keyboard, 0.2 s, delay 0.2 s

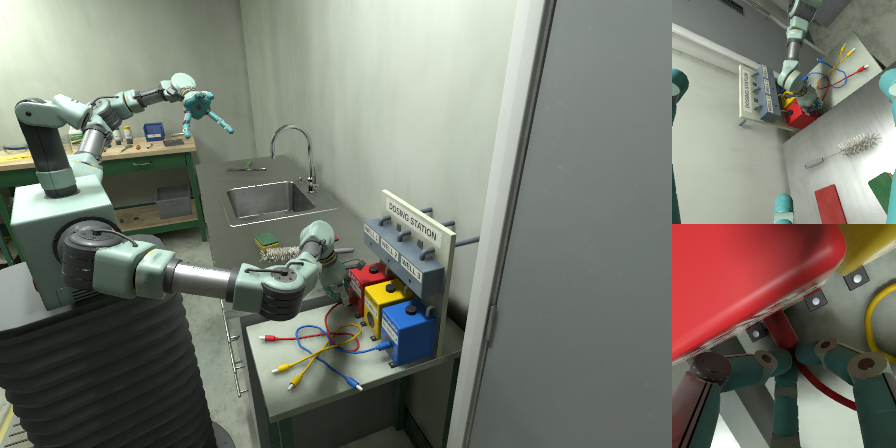R 10 680 931, 30 95 12, -58 28 -76, 1, tips 0 -2 141, 12 12 146, -5 5 148. L -403 189 1201, 57 38 -73, -81 43 -40, 142, tips 0 82 147, 71 -41 147, -71 -41 147. Base. Camera 1580, -1 42 91, 100 2 0

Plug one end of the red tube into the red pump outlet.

R> z8 thumb 0 -2 2 index 2 1 2 middle -2 1 2 L> s1
